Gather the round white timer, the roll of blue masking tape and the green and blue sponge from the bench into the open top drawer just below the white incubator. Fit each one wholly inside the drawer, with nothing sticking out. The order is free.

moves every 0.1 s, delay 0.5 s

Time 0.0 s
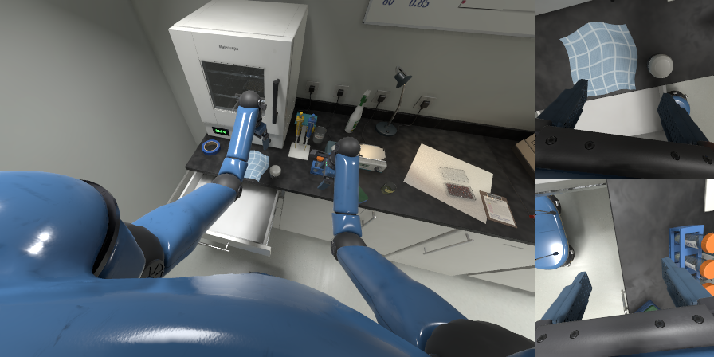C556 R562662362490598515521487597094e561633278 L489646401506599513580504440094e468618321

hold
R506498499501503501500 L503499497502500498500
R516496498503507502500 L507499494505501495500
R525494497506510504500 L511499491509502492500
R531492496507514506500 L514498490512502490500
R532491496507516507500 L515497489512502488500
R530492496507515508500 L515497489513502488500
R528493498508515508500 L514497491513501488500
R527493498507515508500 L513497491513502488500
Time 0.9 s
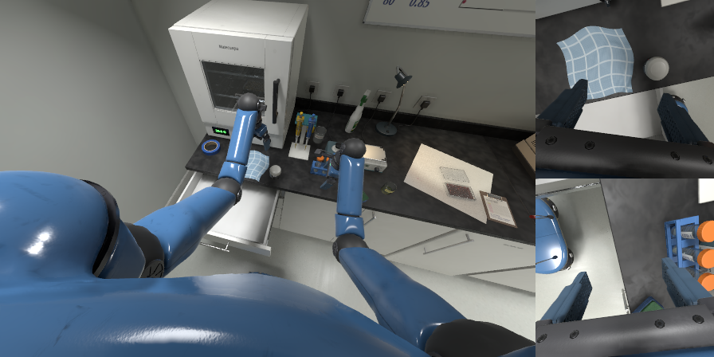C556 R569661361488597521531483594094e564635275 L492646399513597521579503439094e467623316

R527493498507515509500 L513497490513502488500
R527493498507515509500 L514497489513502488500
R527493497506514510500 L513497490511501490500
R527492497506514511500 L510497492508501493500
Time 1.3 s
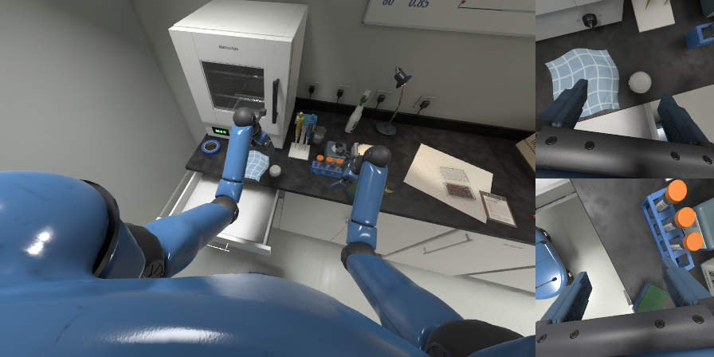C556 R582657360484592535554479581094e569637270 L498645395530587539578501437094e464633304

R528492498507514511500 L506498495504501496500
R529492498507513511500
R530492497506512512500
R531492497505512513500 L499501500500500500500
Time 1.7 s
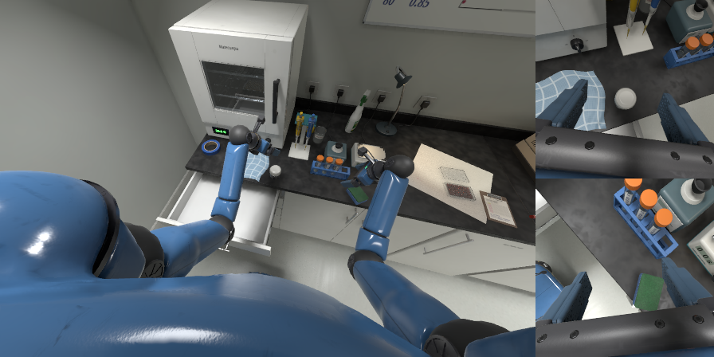C556 R593655359481586547572480567094e573638266 L503644391544573552576500435094e461639294

R528492497505510511500
R523493497504507508500
R514496498502504504500
R505498499500502501500 L500499500
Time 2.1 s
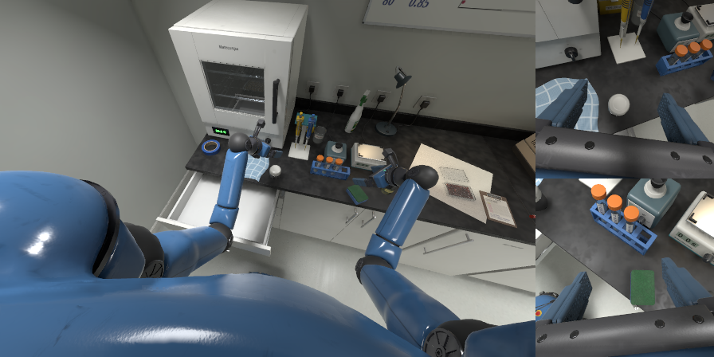C556 R607651358476576561588490546094e579639262 L505643389548568555576500435094e460641288

hold
R499500500500500500500
hold
hold
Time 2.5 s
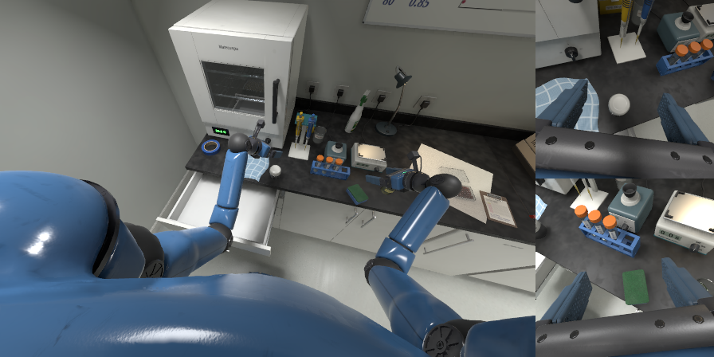C556 R617648357474569568593500536094e584638261 L505643389548568555576500435094e460641288

R500501499 L500501499
R500506500e500507500 L500506499e500507499
R500513500e500514500 L500513500e500514500
R500518500e500519500 L500518500e500519500
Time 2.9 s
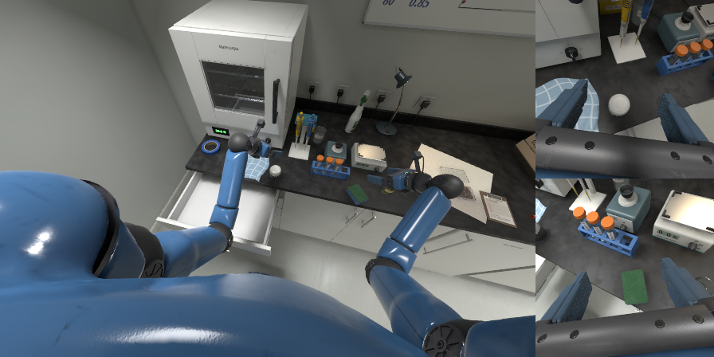C556 R617648356475569568594500535094e584638261 L505643389548568555576500435094e460641288

R500522500e499521499 L500522501e500521499
R500525500e499522499 L500526500e500522498
R500524500e499522499 L500524500e500522498
R500521500e499521500 L500520500e500521499
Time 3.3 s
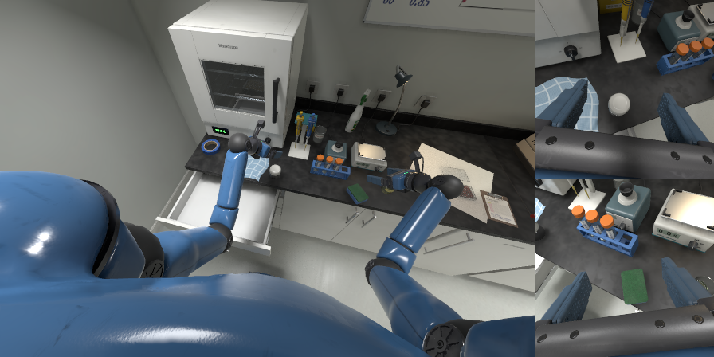C556 R617648356475569568594500535094e584638261 L505643389548568555576500435094e460641288

R499520500e500520500 L500519500e500520500
R500520500e500520500 L500519500e500520499
R500520499e500520499 L500520500e500520499
R500519499e500520499 L500519500e500520499
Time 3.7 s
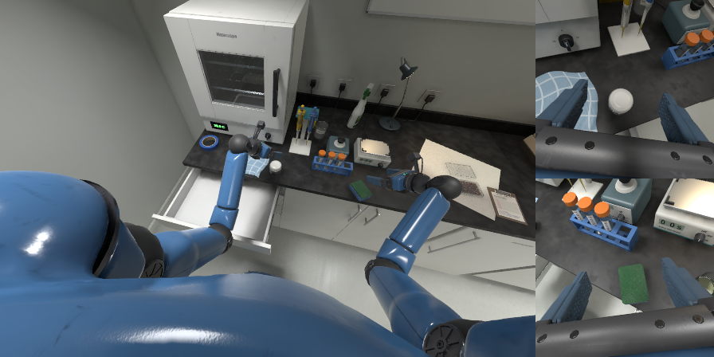C556 R617649356475569568594500535094e583638260 L505645389548568555576500435094e460642287

R500518500e500520500 L500519499e500520500
R500519500e500520500 L500519499e500520500
R500519500e500520500 L500519500e500520500
R500519500e500520500 L500519500e500520500
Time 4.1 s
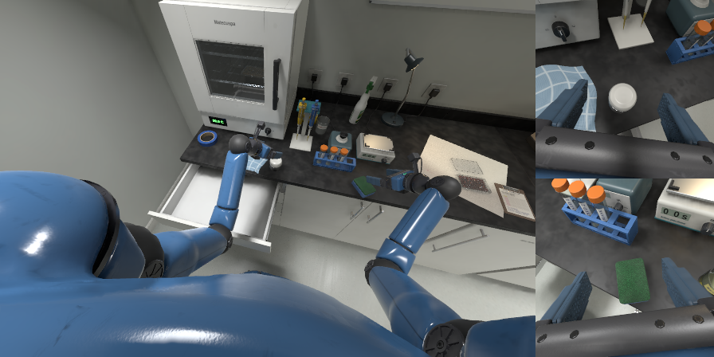C556 R617650356475569568594500535094e583638260 L505645389548568555576500435094e460642287

R500519500e500520500 L500519500e500520500
R500517500e500520500 L500517500e500520501
R500511500e501518501 L500511500e501518503
R500505500 L499504500
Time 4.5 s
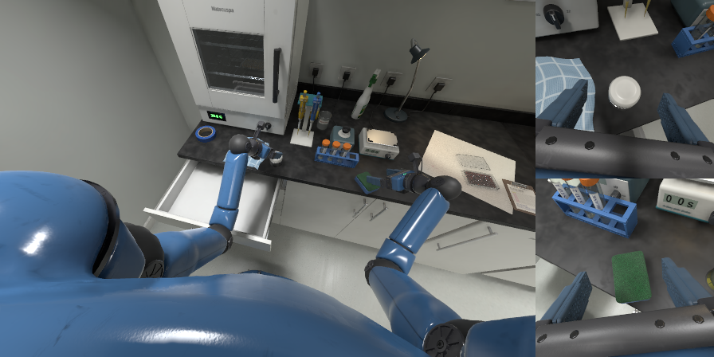C556 R617650356475569568594500535094e583638260 L505645389548568555576500435094e460642287

hold
hold
R499500499
hold
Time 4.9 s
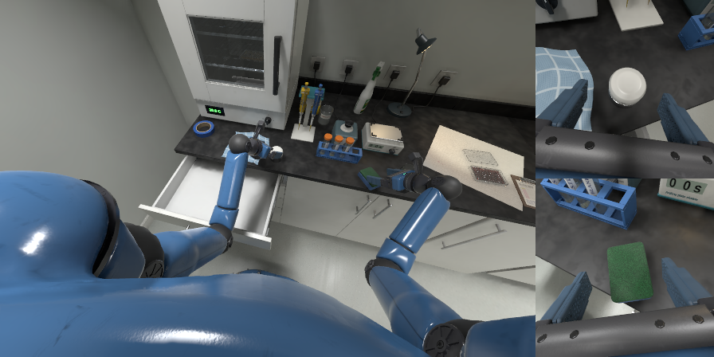C556 R617648356475569568594500535094e584638261 L505643389548568555576500435094e460641288

L501502500
L507510506
L515520513
L518526516
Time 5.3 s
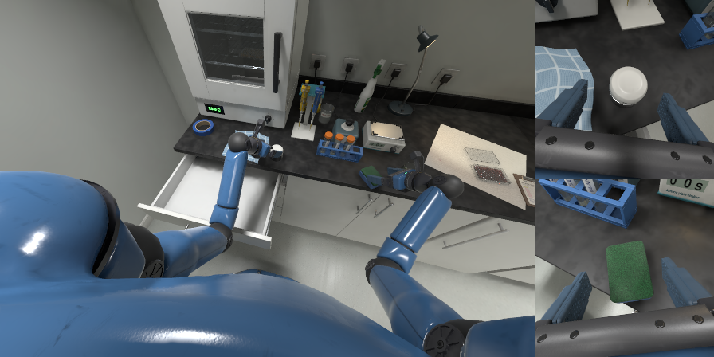C556 R617648357475569568594500535094e584638261 L505643389548568555576500435094e460641288

L518530517500499500492
L514525514
L508517509501500500500
L504509504
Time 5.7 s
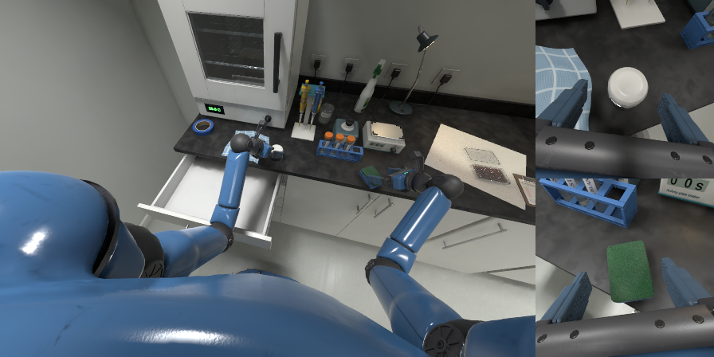C556 R617648356475569568594500535094e584638261 L509648392548568555576500434094e461641289

hold
L500500500
hold
L500500500500500500492
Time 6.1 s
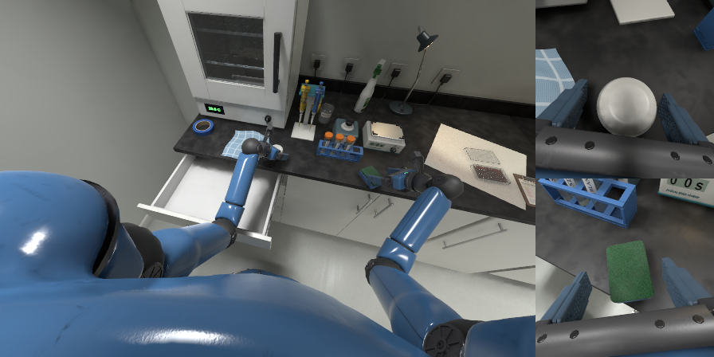C556 R617648356475569568594500535094e584638261 L515658398548568555576500435094e463640291

hold
L500499500500500500492
hold
L500500500500500500492
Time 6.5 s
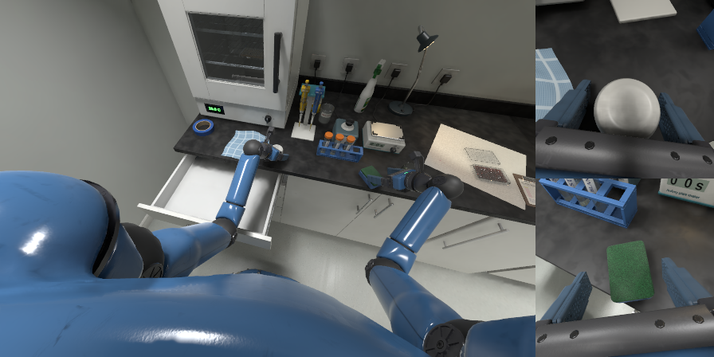C556 R617648356475569568594500535094e584638261 L515659398548568556576500435086e463640292

hold
L500500500500500500492
hold
hold
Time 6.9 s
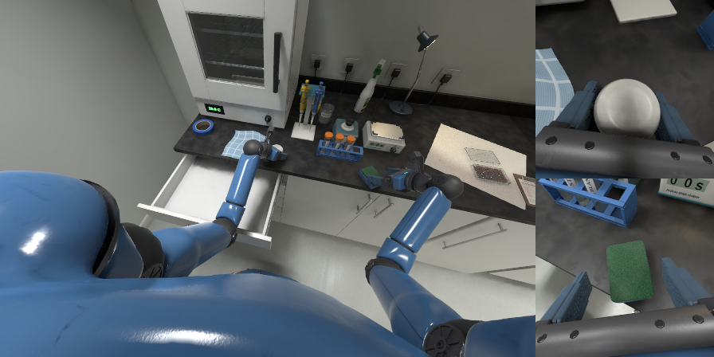C556 R617648356475569568594500535094e584638261 L515659398548568556576500435071e463640292

hold
L496490497
L490480493500499500500
L479476487500497500500
R500499499 L468478480500495500500
L461486476500494500500
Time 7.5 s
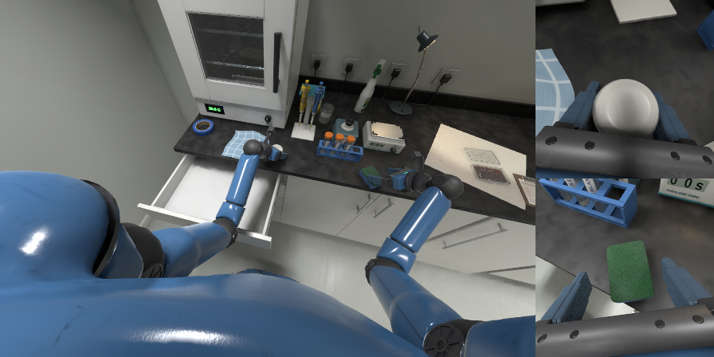C556 R617648356475569568594500535094e584638261 L515659398548568556576500435065e463640292

L458495474500494500500
L456502474500493500500
L456506475500493500500
L456512477500493500500
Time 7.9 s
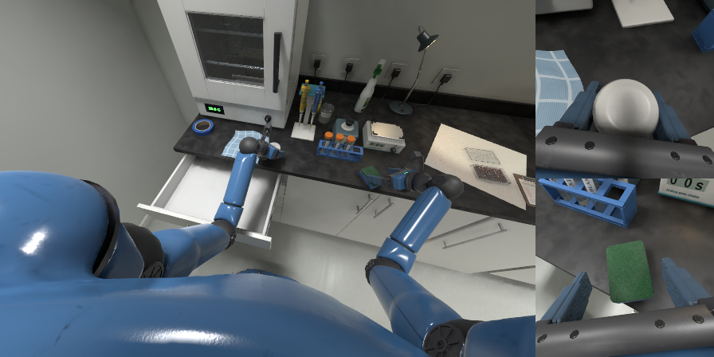C556 R617648356475569568594500535094e584638260 L508651394546568557578500437065e460642287

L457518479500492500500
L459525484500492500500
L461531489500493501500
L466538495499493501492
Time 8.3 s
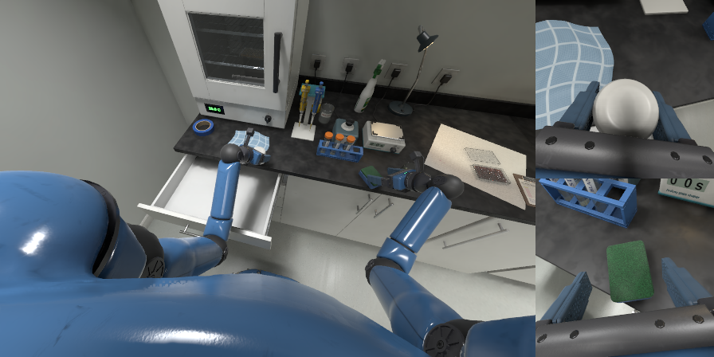C556 R617648356475569568594500535094e584638261 L490650382540568562584500445065e454646274

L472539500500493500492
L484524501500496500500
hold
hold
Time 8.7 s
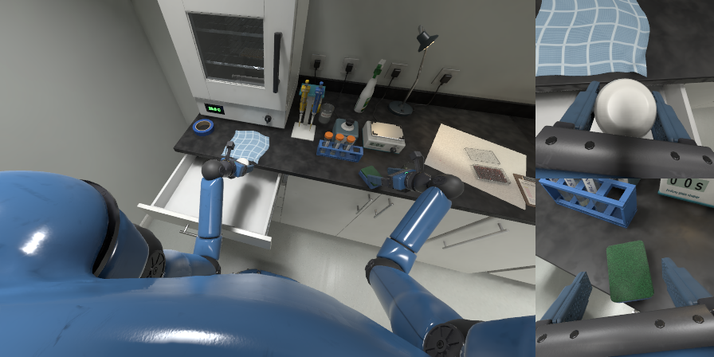C556 R617648356475569568594500535094e584638261 L471659375533568566589500455058e452648260

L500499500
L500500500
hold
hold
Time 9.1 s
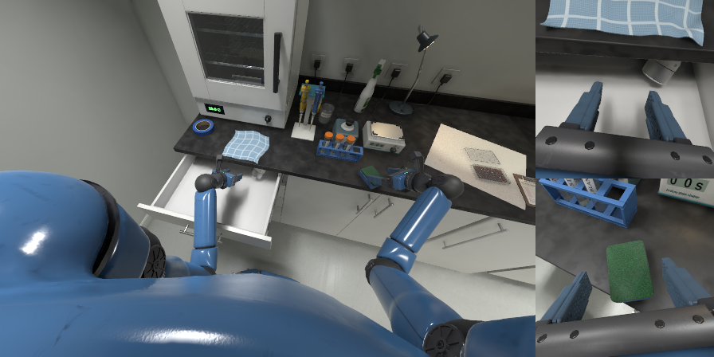C556 R617648356475569568594500535094e584638261 L461671374528568568592500462058e452648256

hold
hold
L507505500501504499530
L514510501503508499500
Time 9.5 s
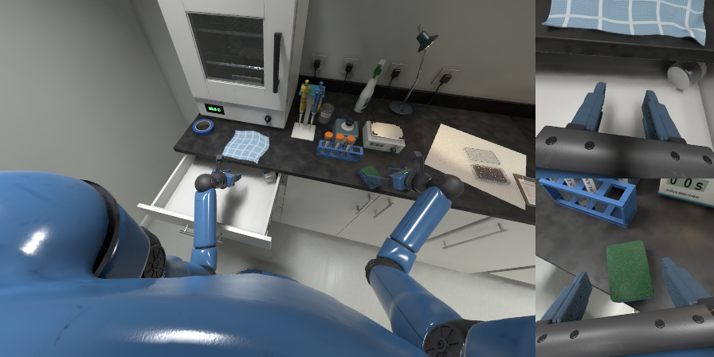C556 R617648356475569568594500535094e584638261 L461671374528568568592500462050e452648256

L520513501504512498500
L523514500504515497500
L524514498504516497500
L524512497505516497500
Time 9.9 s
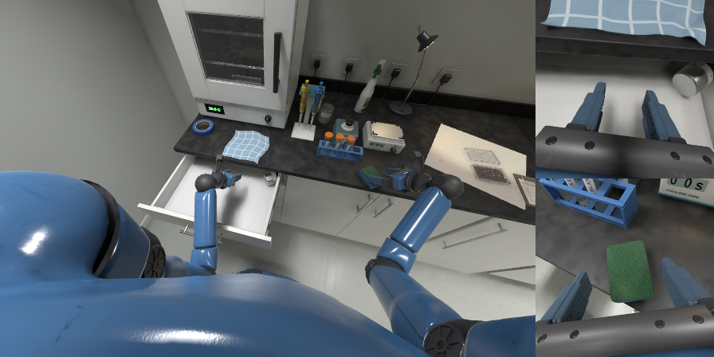C556 R617648356475569568594500535094e584638261 L461672374528568568592500462050e452648256

L524511497505516496500
L524511497504516496500
L524511499503516496500
L524511501503516496500
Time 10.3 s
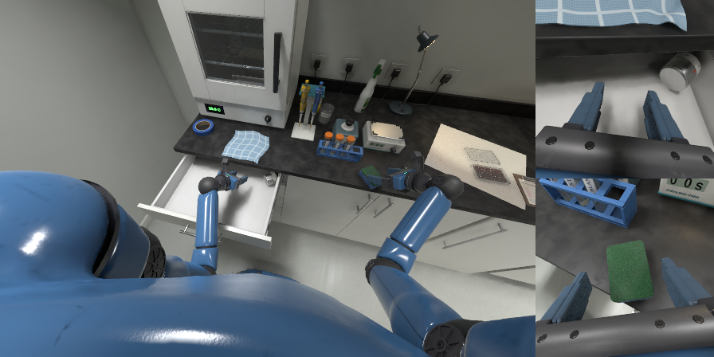C556 R617648356475569568594500535094e584638261 L471678374544563564583500444068e452648257

L524511503503515495500
L523511504503514495500
L518508505502511497500
L513506504501508498500
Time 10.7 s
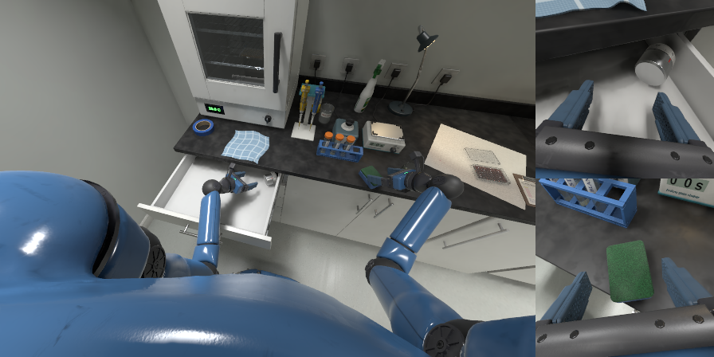C556 R617648356475569568594500535094e584638261 L482683373562556555566500425080e451648262

L507503501
L502501500500501500500
hold
hold
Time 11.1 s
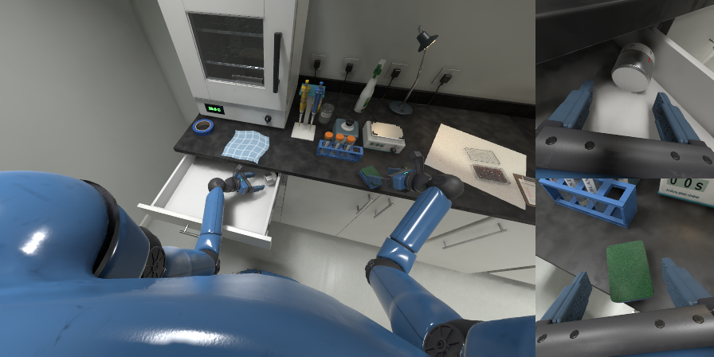C556 R617648356475569568594500535094e584638261 L492688375576549542548500412080e451646272

L508503504
L516506508
L518506509
L517506508500500500492
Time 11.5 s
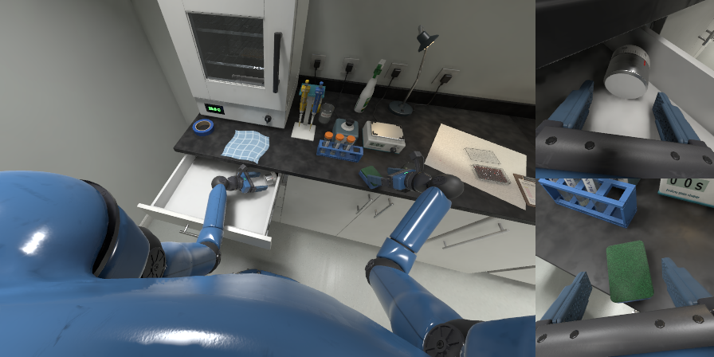C556 R617648356475569568594500535094e584638261 L495690375579548538544500410080e451646274

L514504506
L509502504
L504500502
hold
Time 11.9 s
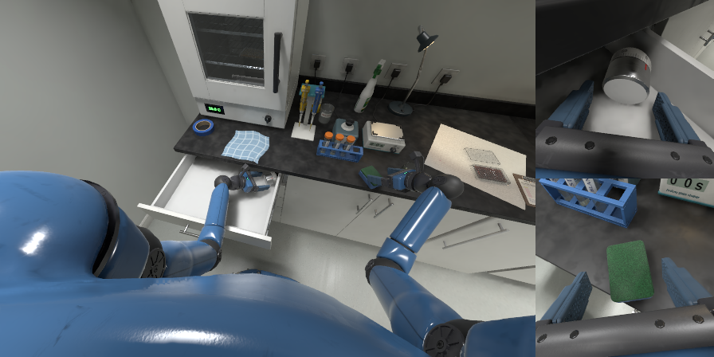C556 R617648356475569568594500535094e584638261 L499691378579548538543500410080e452645278

L500500500500500500492
hold
L500499500500500500492
hold
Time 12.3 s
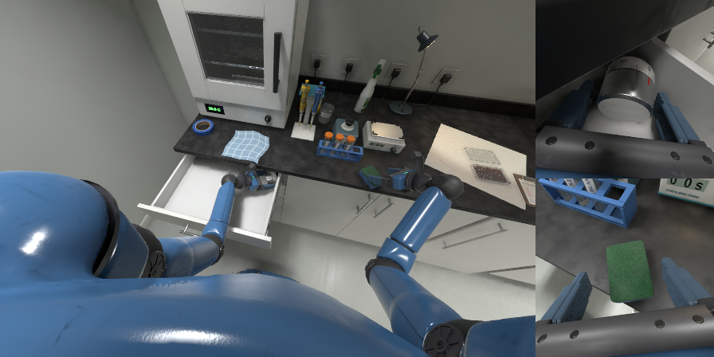C556 R617648356475569568594500535094e584638261 L504693380579548538543500410079e453644280

hold
hold
L500499499500500500492
hold
